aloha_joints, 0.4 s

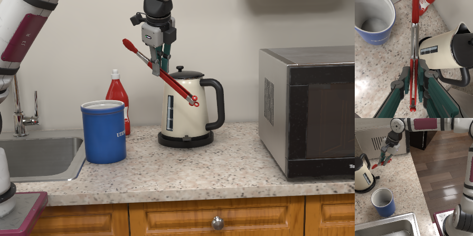R joints 116 37 82 99 -20 54 93, 602 -400 267, 47 4 -88, 71 -61 35, 11. Torso joints 430. Camera -734 -422 456, 97 -2 -24, -3 -100 -3
[2.029, 0.640, 1.431, 1.736, -0.342, 0.949, 1.620, 0.09, 0.430]

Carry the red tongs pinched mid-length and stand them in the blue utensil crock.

[2.127, 0.647, 1.579, 1.807, -0.065, 0.923, 1.782, 0.04, 0.429]
